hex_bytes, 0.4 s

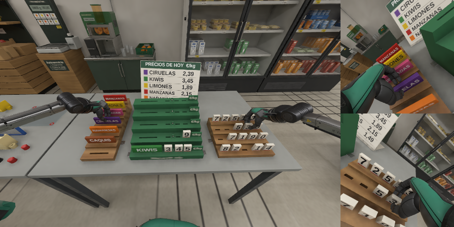R 413 455 417, -2 100 7, 0 -7 100, 22, tips 15 28 125, 23 65 126, 6 65 125, -10 40 66, -21 39 60. L -355 440 462, 0 100 7, 4 7 -100, 22, tips 15 -29 124, 24 -66 125, 6 -65 125, -10 -40 66, -21 -39 60. Base. Head 6 38. Camera 544, 0 67 74, 100 1 0

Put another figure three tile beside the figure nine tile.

80181977A800800800C68800800800800800800800800800800800800800800800800800800800800800C4D800800800800800800800800800800800800800800800800800800800800
